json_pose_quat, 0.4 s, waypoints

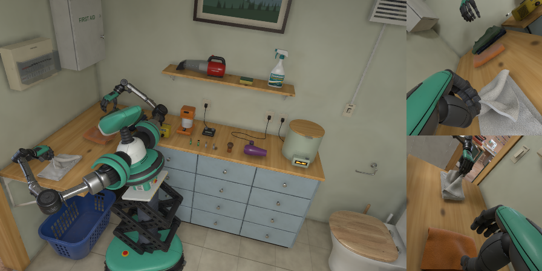R 435 -343 1085, 9 16 -98, 44 88 18, 50, tips 15 15 124, 21 79 125, 4 80 125, -13 80 121, -27 81 110. L 532 149 961, 4 -40 -92, -8 91 -40, 0, tips 17 -47 121, 20 -60 126, 4 -55 124, -12 -53 122, -27 -55 110. Base. Camera -606 1177 2011, 18 -83 -52, -96 -28 10
{"right": {"position": [0.435, -0.343, 1.085], "rotation": [0.023, 0.230, 0.969, 0.087], "gripper": 0.050, "thumb": [0.015, 0.015, 0.124], "index": [0.021, 0.079, 0.125], "middle": [0.004, 0.080, 0.125], "ring": [-0.013, 0.080, 0.121], "little": [-0.027, 0.081, 0.110]}, "left": {"position": [0.532, 0.149, 0.961], "rotation": [0.013, -0.043, 0.978, -0.205], "gripper": 0.000, "thumb": [0.017, -0.047, 0.121], "index": [0.020, -0.060, 0.126], "middle": [0.004, -0.055, 0.124], "ring": [-0.012, -0.053, 0.122], "little": [-0.027, -0.055, 0.110]}, "base": [0.000, 0.000, 0.000]}

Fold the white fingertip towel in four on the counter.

{"right": {"ring": [-0.013, 0.079, 0.121]}, "left": {"position": [0.533, 0.177, 0.927], "rotation": [0.013, -0.043, 0.975, -0.219], "thumb": [0.018, -0.061, 0.114], "index": [0.021, -0.045, 0.120], "middle": [0.005, -0.051, 0.122]}}
